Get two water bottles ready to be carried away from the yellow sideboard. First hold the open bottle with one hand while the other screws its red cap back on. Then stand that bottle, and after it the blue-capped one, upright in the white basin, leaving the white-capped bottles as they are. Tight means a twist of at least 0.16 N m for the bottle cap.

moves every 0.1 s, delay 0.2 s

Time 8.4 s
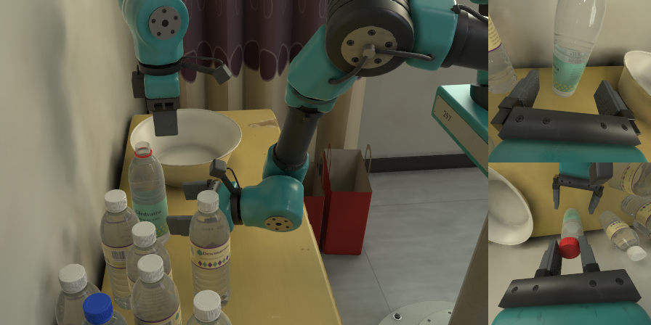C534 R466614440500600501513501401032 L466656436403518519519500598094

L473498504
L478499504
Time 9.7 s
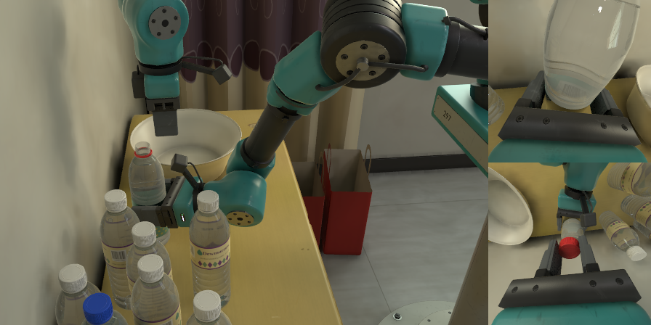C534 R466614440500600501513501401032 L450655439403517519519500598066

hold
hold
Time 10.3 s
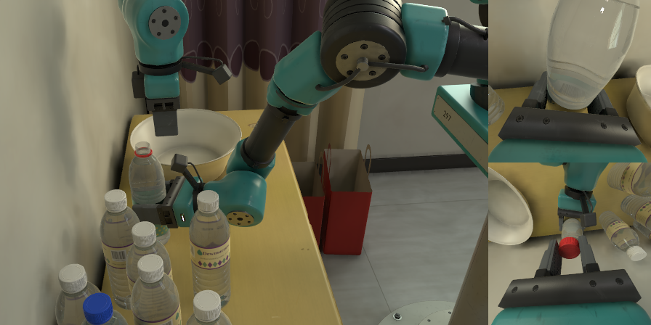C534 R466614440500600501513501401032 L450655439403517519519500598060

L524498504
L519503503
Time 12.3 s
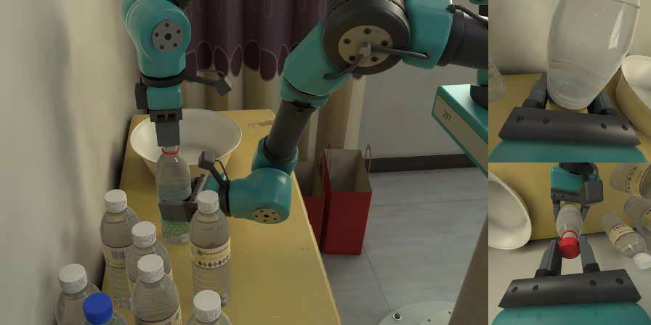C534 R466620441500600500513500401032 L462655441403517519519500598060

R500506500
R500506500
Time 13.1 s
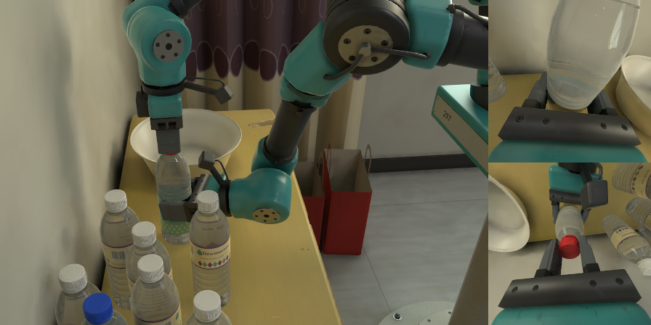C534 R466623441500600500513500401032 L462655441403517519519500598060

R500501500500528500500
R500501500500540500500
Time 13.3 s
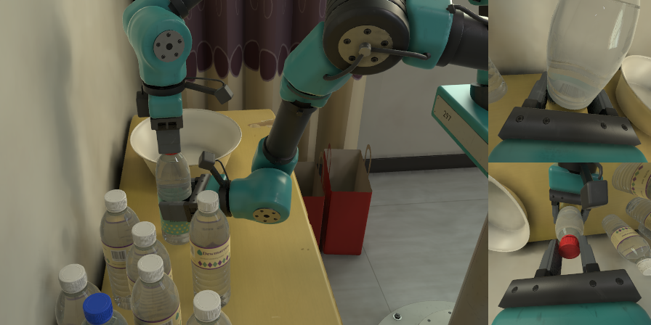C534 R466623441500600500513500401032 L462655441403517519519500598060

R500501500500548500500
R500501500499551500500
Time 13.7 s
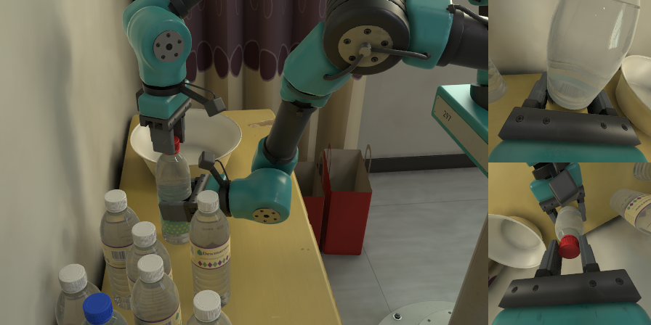C534 R466623441500600500457500410032 L462655441403517519519500598060

R500501499500551500500
R500501499499551501500
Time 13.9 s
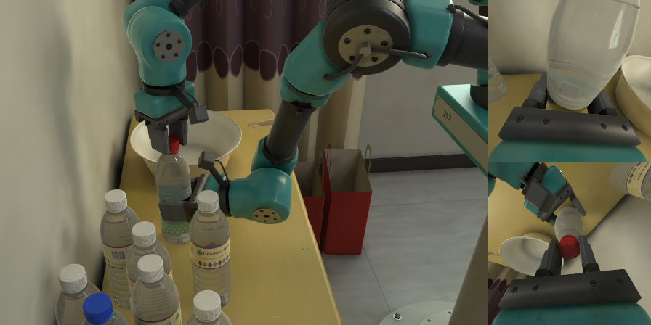C534 R466623441500600500426500432032 L462655441403517519519500598060

R500501500499552501500
R500501499500551501500
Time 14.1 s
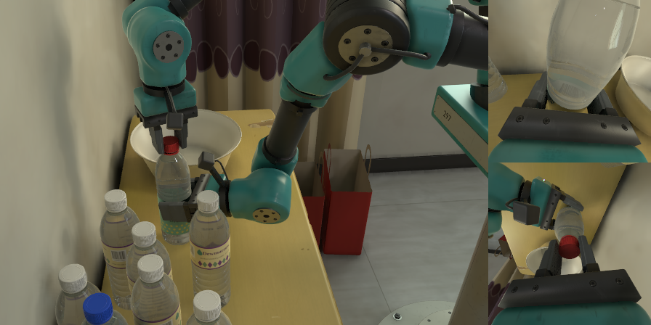C534 R466623441500600500406500465032 L462655441403517519519499598060

R499501499500551501500
R499501499500552501500
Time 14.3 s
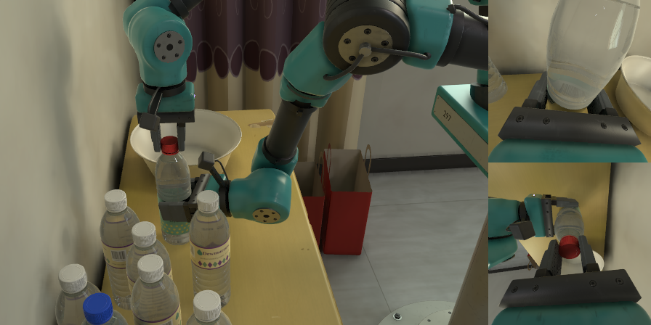C534 R466623441500600500400500504032 L462655441403517519519500598060

R499501500499552501500
R499501500499551501500
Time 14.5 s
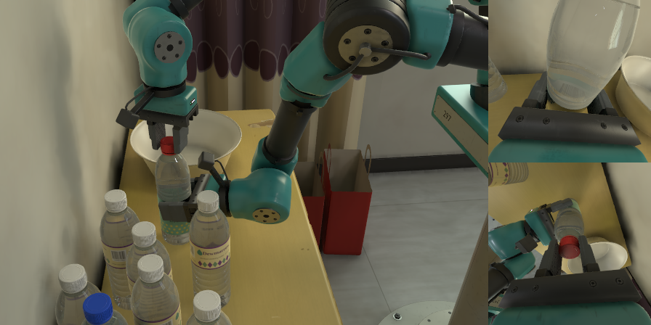C534 R466623441500600501409500541032 L462655441403517519519499598060

R499501500500551501500
R499501500500551501500
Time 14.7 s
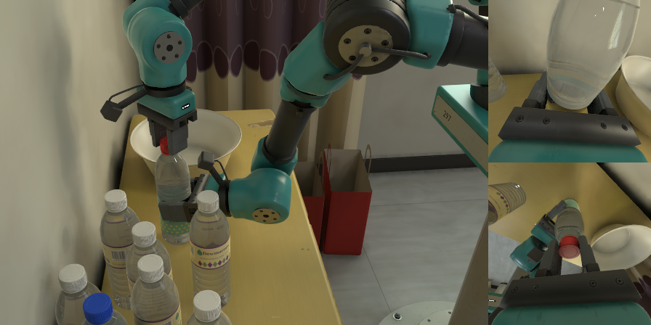C534 R466623441500600500432500573032 L462655441403517519519500598060

R499501500500551501500
R499501500500551501500
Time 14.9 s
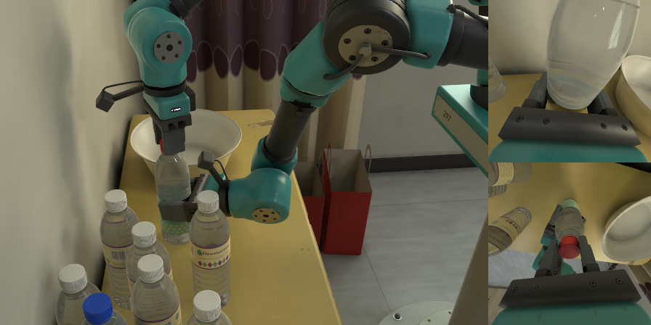C534 R466624441500600500465500594032 L462655441403517519519500598060

R499501500500552500500
R499500500500551500500
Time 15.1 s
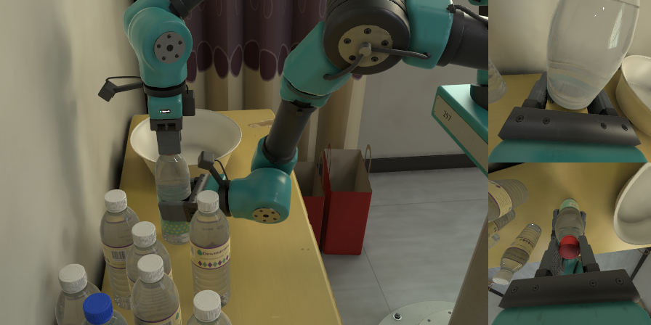C534 R466624441500600500502500600032 L462655441403517519519500598060

R499500501500548501500
R499500501500543501500
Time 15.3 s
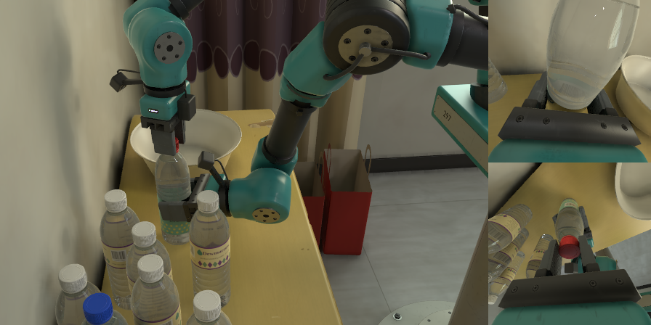C534 R466624441501600500540500591032 L462655441403517519519500598060

R499500501500537500500
R499500500501530500500
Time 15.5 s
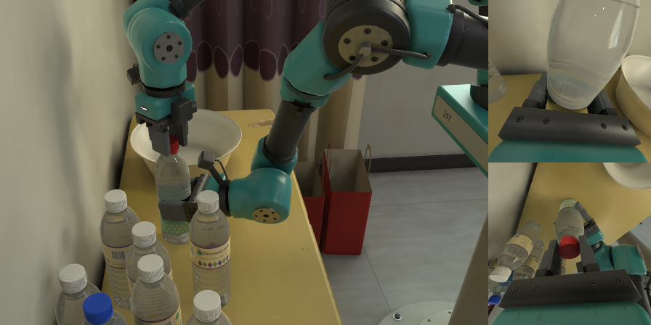C534 R466624441500600500570500571032 L462655441403517519519500598060

R499500500501523500500
R500500501500518500500
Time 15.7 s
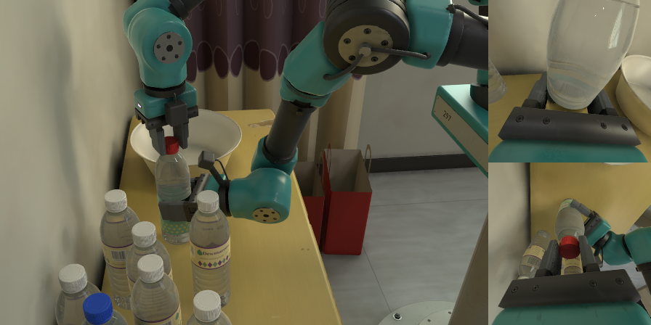C534 R466624441500600500588500548032 L462655441403517519519501598060

R500500501500514500500 L501500499500499500500
R500500501500510500500
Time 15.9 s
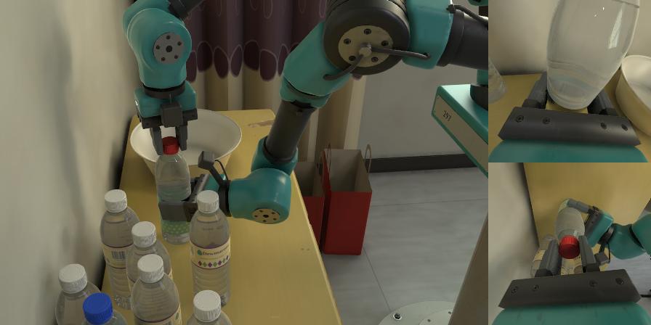C534 R466624440500600500595499532032 L462655441403517519520500598060

R499500501500505500500
hold
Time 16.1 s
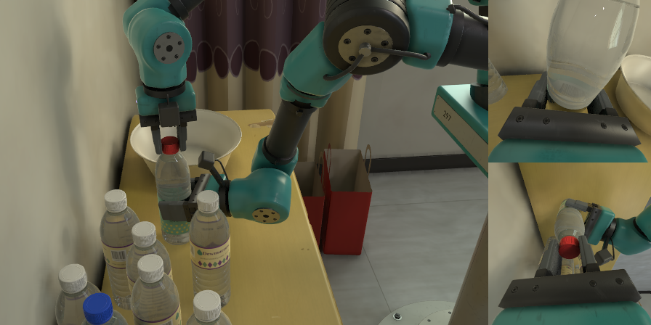C534 R466624441500600500598500521032 L462655441403517519520501598060

R500500501501501500500
hold
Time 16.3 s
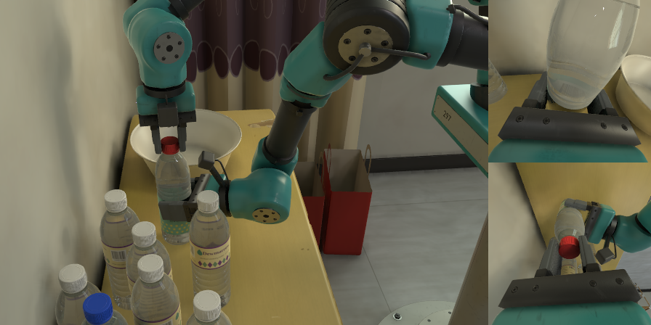C534 R466624441500600500598500518032 L462655441403517519520501598060

hold
L500499500500500500500
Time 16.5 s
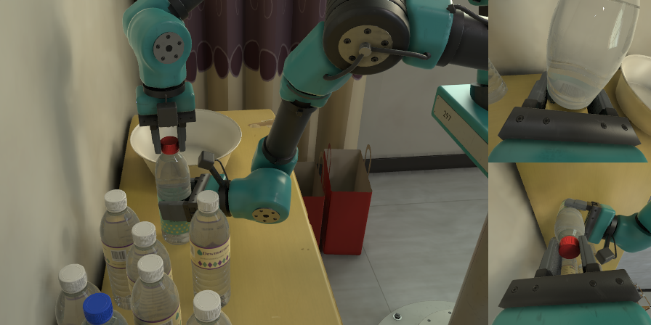C534 R466624441500600500598500517032 L462655441403517519520501598060

hold
hold
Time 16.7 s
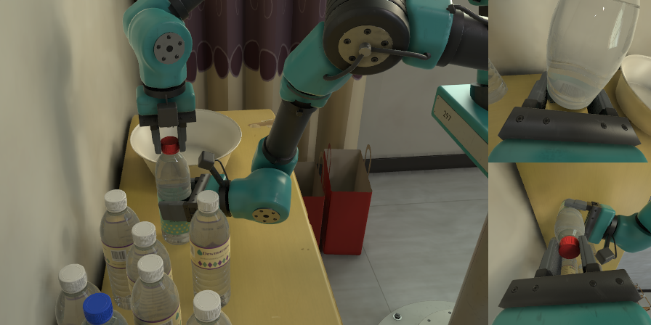C534 R466624441500600500598500517032 L462655441403517519520501598060

R500500500
L500499500500500500500
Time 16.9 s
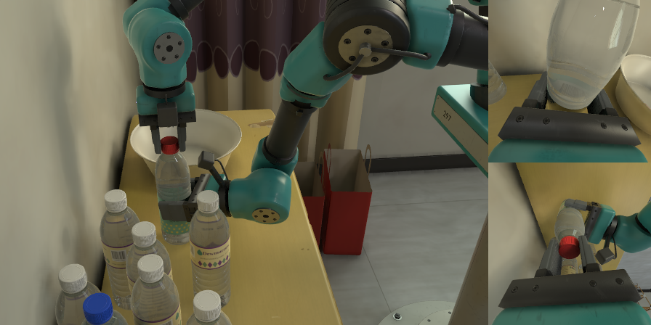C534 R466624441500600500599500517032 L462655441403517520520501598060

hold
hold
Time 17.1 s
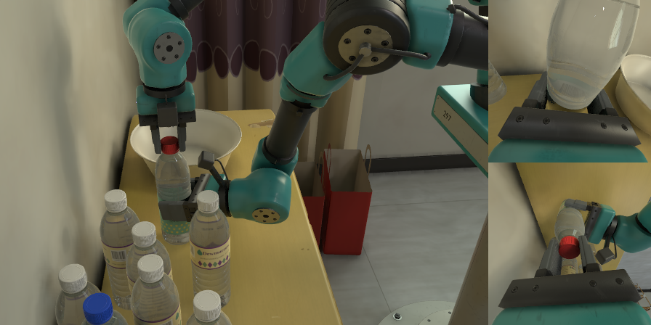C534 R466624441500600500599500517032 L462655441403517520520501598060

hold
L500500500500500500534
hold
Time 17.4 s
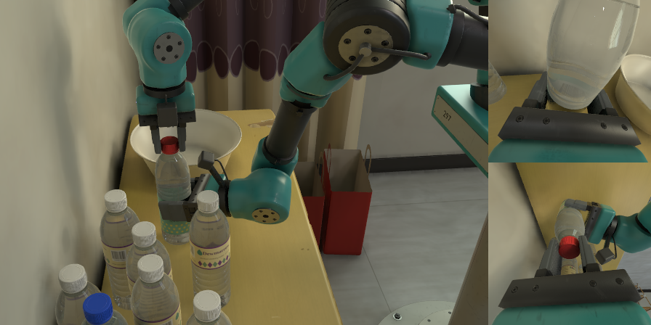C534 R466624441500600500599500517032 L462655441404517520521501598060

hold
hold
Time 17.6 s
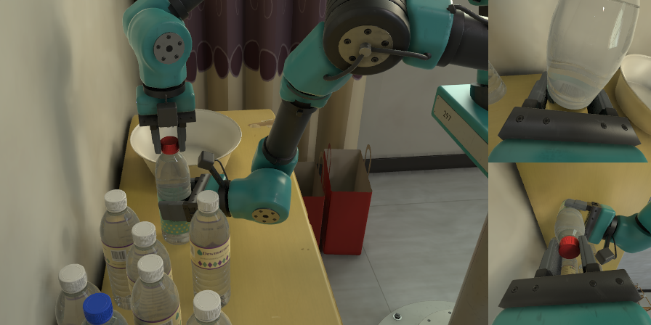C534 R466624441500600500599500517032 L462655441404517520521500598064

hold
hold
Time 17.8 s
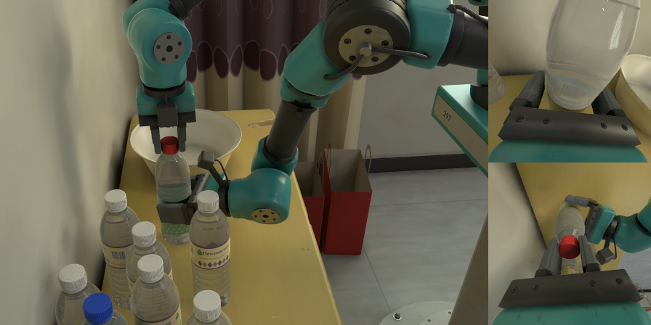C534 R466624441500600500599500517032 L462655441404517520521501598082

hold
hold
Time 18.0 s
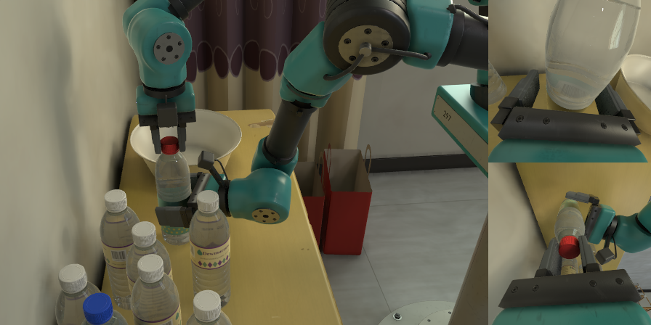C534 R466624441500600500599500517032 L462655441404517520521501598094

hold
L507500498500499500500
L516501496500498500500
R500494501 L529501494
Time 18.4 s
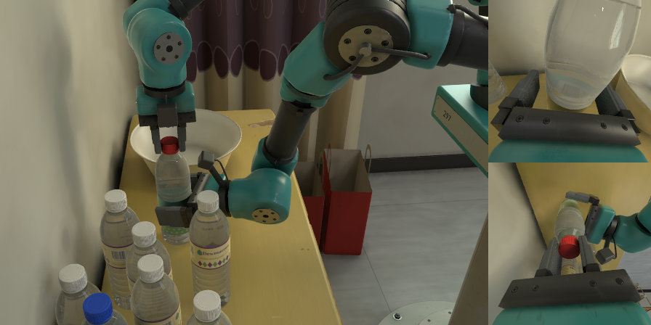C534 R466624441500600500599500517032 L462655441404517520521501598094

R500486502 L541501492
R499473506 L545493491497499499500
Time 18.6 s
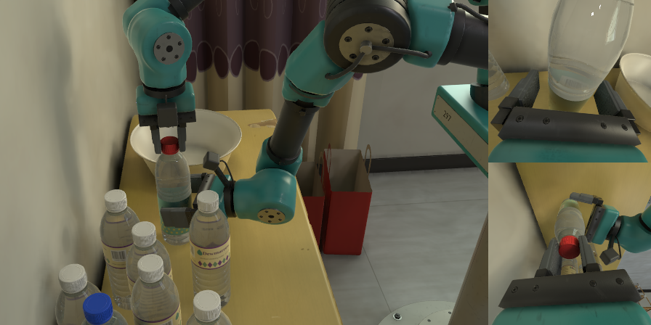C534 R466624441500600500599500517032 L466655440403517519519501598094

R498464512 L541483490493497497500
R497455519 L533471490489496494500
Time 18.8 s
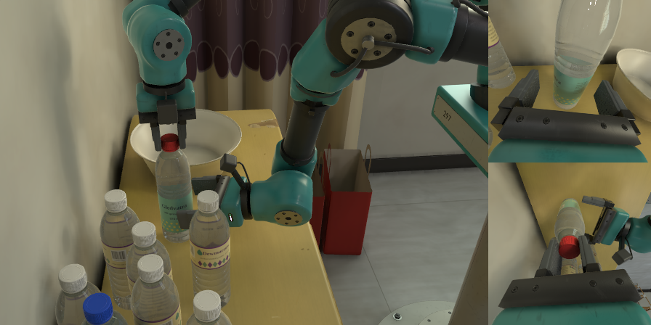C534 R466622441500600500599500517032 L475655438403517518519501598094

R496455524 L523463490486495493500
R496460532 L519458489484493492500
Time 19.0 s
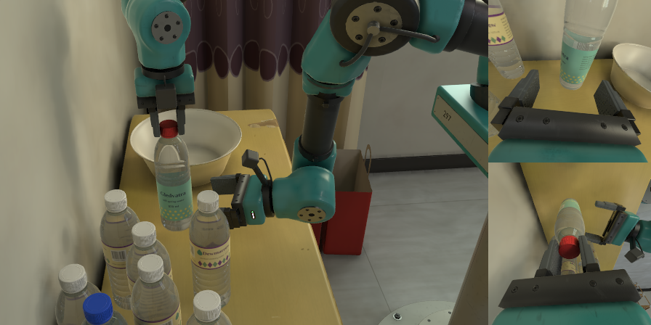C534 R466614444500600500599500517032 L484651436403520516517505598094

R495468538 L519458487484492491500
R495476544 L519457485486492490500
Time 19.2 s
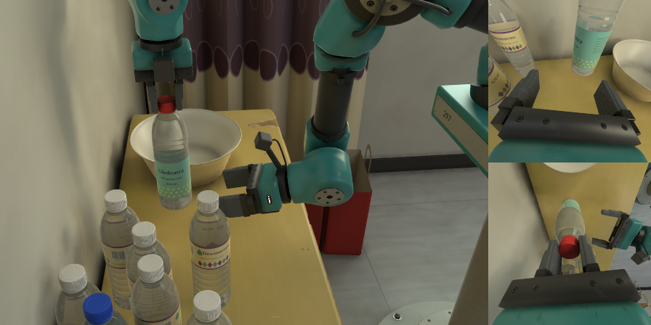C534 R465604449500600500599500517032 L489643434404526510514515598094

R494487546 L518459481488491489461
R494494550 L516461477490489488500
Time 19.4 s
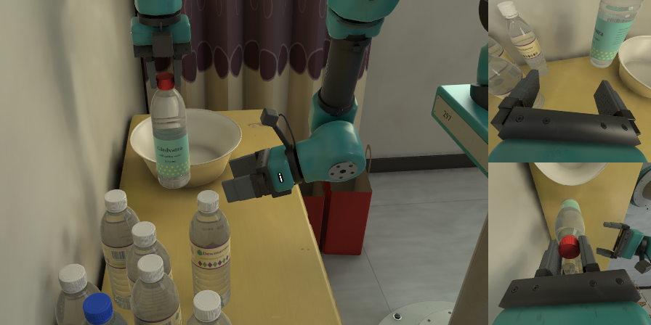C534 R464597457500600500599500517032 L494634431406533501510526596094

R494498551 L512465472493487487500
R494498550 L505472468497486487500
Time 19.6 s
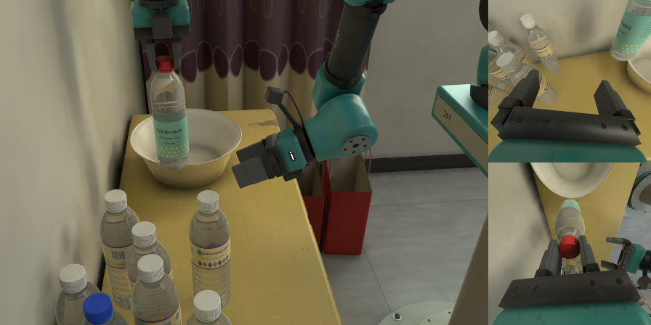C534 R463595467500600500599500517032 L498625427409540491506534594093

R494498550 L499480465500485488500
R494498548 L493486461503485489500
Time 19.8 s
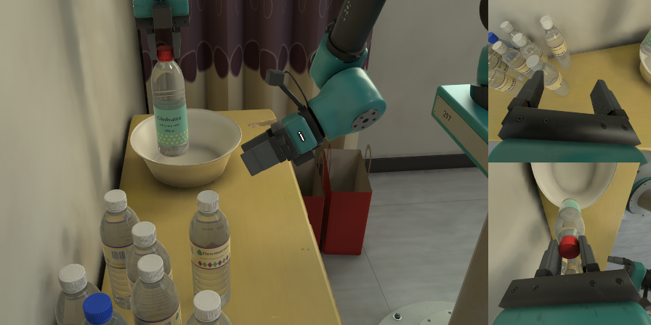C534 R462594479500600500599500517032 L501618421414547480500539592075

R494498543 L487492460506485490500
R496498533 L481497457509485491500
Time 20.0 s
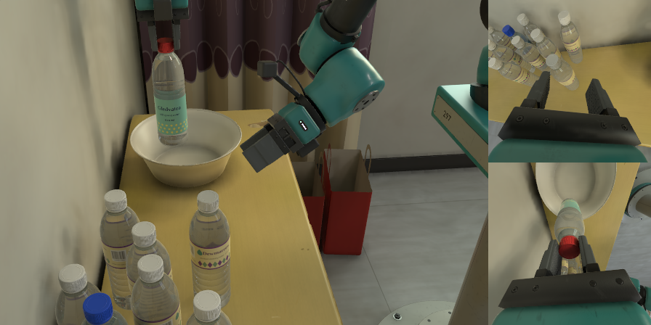C534 R461594490500600500599500517032 L501613413421554471493540591057

R497498524 L477500455510486493500
R499498512 L473502453510487495500
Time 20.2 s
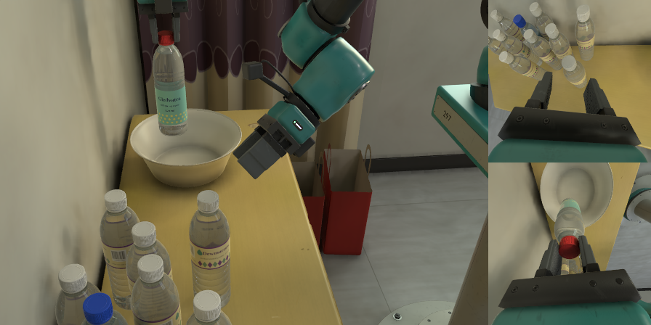C534 R460594499500600500599500517032 L498611404429561464486537592055

L471504455510488497500
R500498500 L470506455510489499500
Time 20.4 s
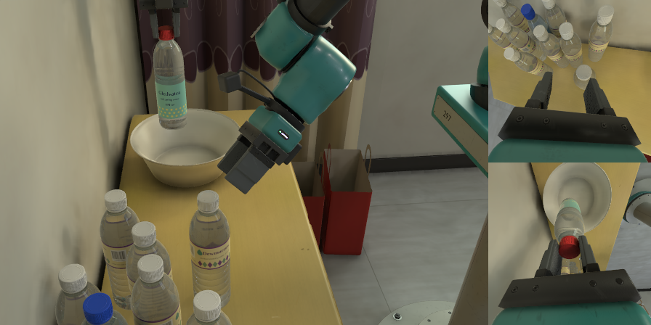C534 R459594505500600500599500517032 L493611395437568462478531592055

L469506456510490500500
L468506457509492502500
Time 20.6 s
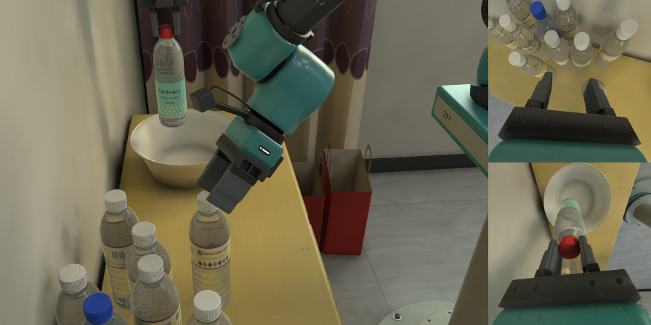C534 R459594506500600500599500517032 L486612385443573462470525592055

L467506458509493503500
L468505459508493504500
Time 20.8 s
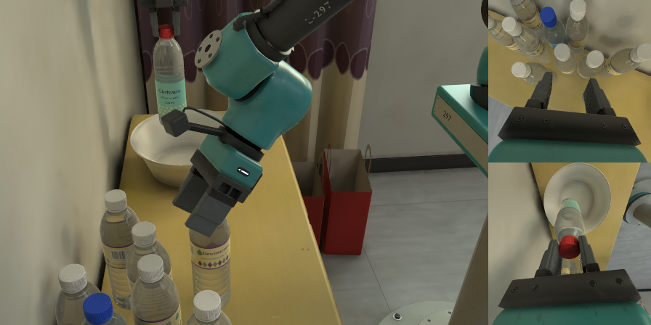C534 R459594506500600500599500517032 L479614375446576463463518591055

L470504461507494505500
L476503469505496505500
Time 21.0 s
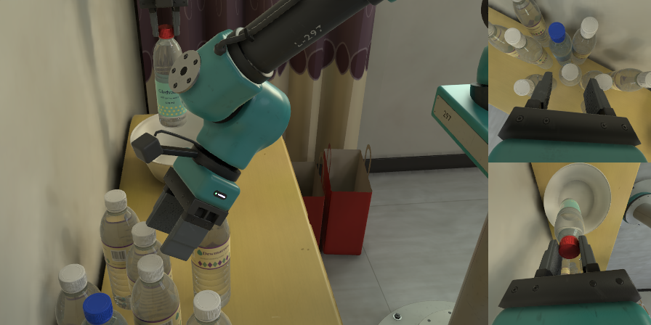C534 R459594506500600500599500517032 L472615366447577465457511590055

L483502478503497504500
L491501489
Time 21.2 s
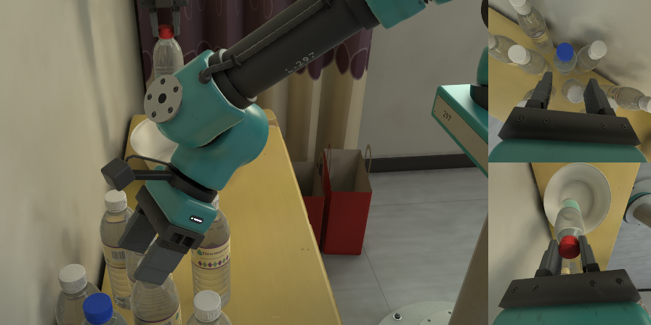C534 R459594506500600500599500517032 L465616357446577467453505588055

hold
L500500501500500500500
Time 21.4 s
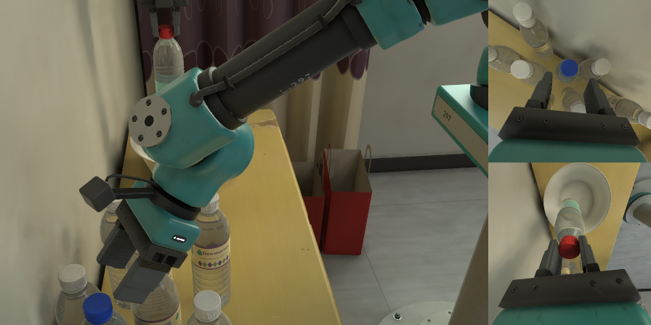C534 R459594506500600500599500517032 L461616352445577467450501587055

L500500501
L500500500500500500490
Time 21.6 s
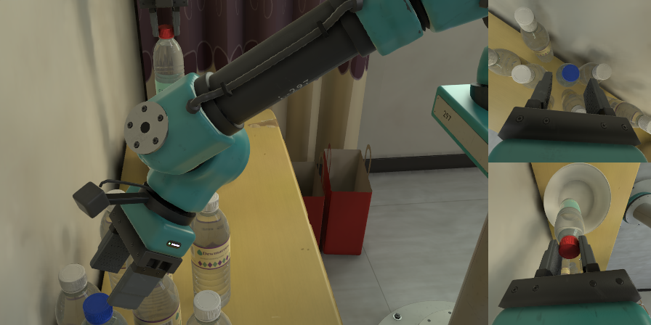C534 R459594506500600500599500517032 L460617351444576467450501587055

R499504501 L496504499
R498513502 L492509496
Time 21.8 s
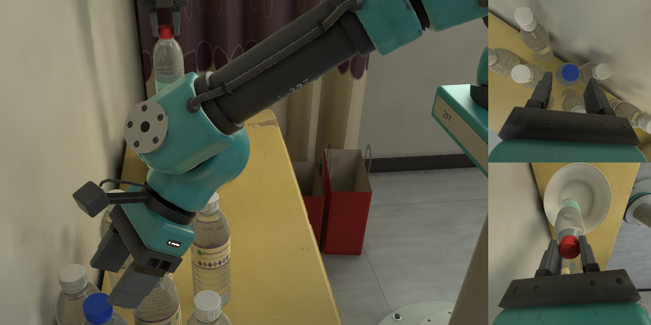C534 R459594506500600500599500517032 L460616351444576467450501587055

R497524503 L489513495501501501500
R497533504 L488513494
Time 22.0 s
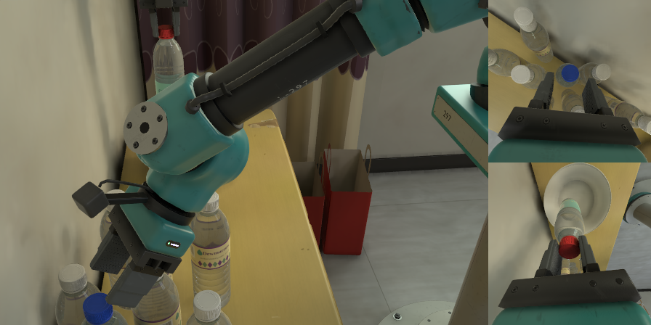C534 R459595506500600500599500517032 L459617351444576467450501587045

R498539504 L489513494
R499539502 L492510495500500500460
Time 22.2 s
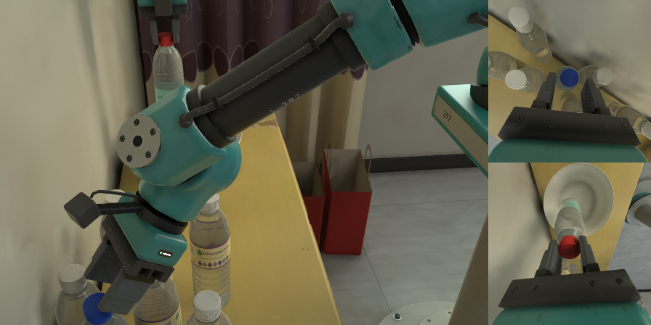C534 R458600507500600500599500517032 L457620350444576468450500587045

R500533500 L496507497500500500460
R500525500 L498502499500500500460
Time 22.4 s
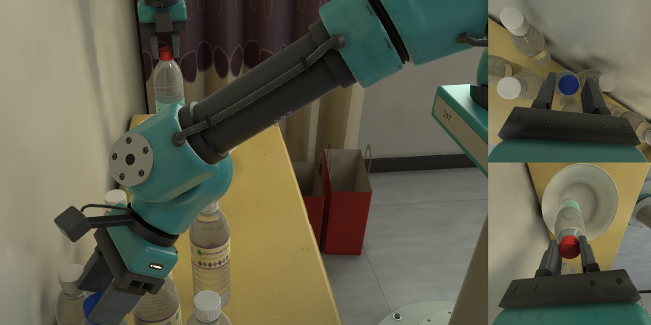C534 R458609508500600500599500517032 L454623349444576468451499587045

R500516500 L500500500500500500465
R500509500
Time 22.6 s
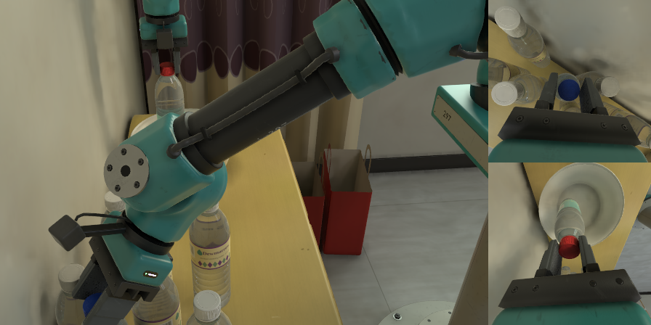C534 R458618508500600500599500517032 L453624348444576468451499587034

R500503500
R500500500
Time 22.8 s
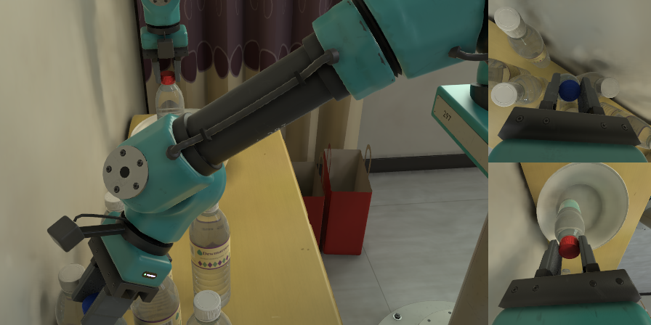C534 R458622508500600500599500517032 L453624348444576468451500587032

hold
hold
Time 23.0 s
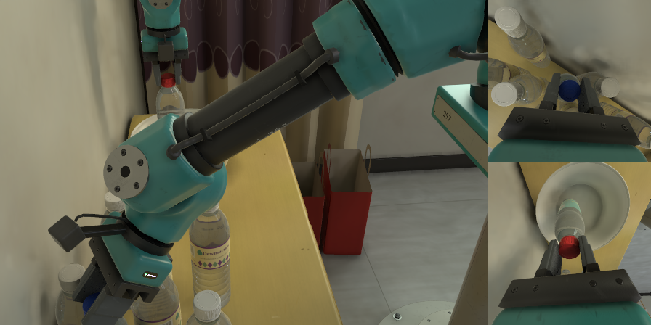C534 R458623508500600500599500517032 L453624348444576468451499587031

R500498500
hold
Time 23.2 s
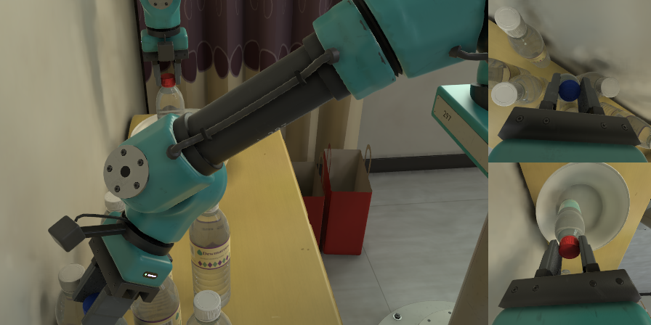C534 R458623508500600500599500517032 L453624348444576468451499587031

hold
hold
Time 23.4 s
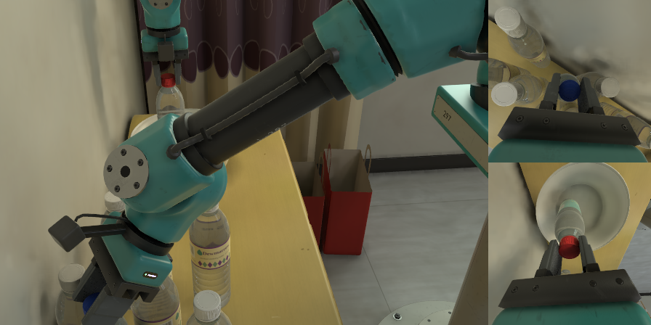C534 R458623508500600500599500517032 L453624348444576468451500587031

R500500500500500500531 L500490500
L500478500
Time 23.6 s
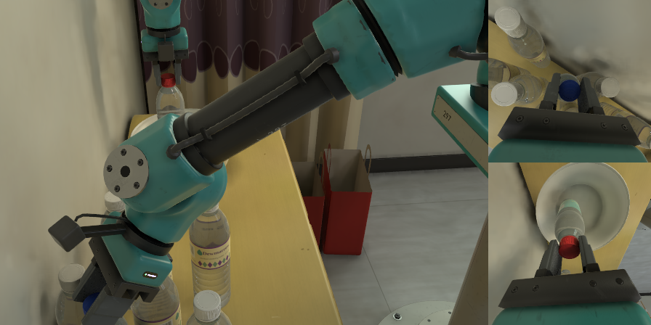C534 R458623508500600500599500517032 L453624348444576468451500587031

L499462500
R500499500 L500452500
